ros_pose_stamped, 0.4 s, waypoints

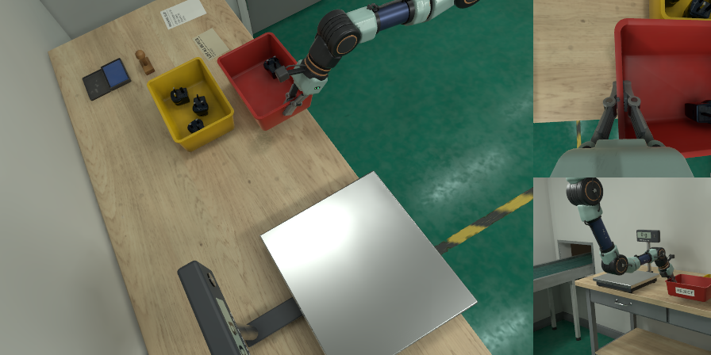R 570 -54 947, 56 -9 -82, 1 -99 11, 2. Base. Camera 793 451 1707, -10 -43 -90, -87 47 -13
pose: {position: {x: 0.5698, y: -0.0544, z: 0.9475}, orientation: {x: 0.955, y: 0.021, z: 0.292, w: 0.051}}
gripper: {position: 0.0023}
base: {forward: 0.0000, left: 0.0000, turn_left: 0.000}

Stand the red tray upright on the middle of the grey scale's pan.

pose: {position: {x: 0.5575, y: 0.0194, z: 1.0002}, orientation: {x: 0.954, y: 0.024, z: 0.293, w: 0.055}}
gripper: {position: 0.0003}
